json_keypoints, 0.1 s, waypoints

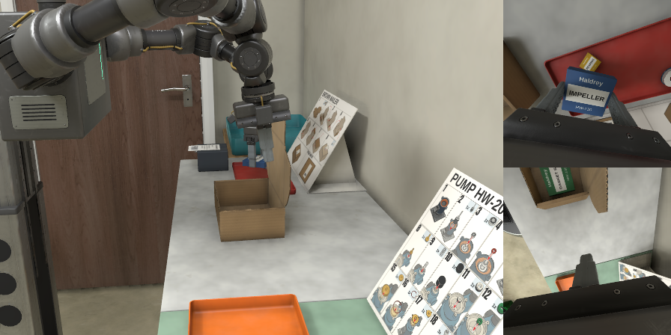R 528 -251 251, 14 0 -99, 99 3 14, 0. L 559 273 94, 1 0 -100, 51 86 0, 75. Base. Camera 402 -1291 536, 8 96 -28, 100 -9 -2
{"right": {"points": [511.2, -251.2, 370.1, 517.7, -251.2, 249.8, 537.5, -250.5, 252.6]}, "left": {"points": [558.1, 273.2, 213.9, 583.2, 314.1, 94.0, 535.0, 232.0, 93.7]}, "base": [0.0, 0.0, 0.000]}

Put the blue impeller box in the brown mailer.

{"right": {"points": [510.1, -252.1, 369.6, 517.2, -251.6, 249.4, 537.0, -251.2, 252.2]}, "left": {"points": [535.9, 274.2, 223.7, 566.3, 303.6, 103.6, 504.4, 244.6, 103.8]}, "base": [0.0, 0.0, 0.001]}
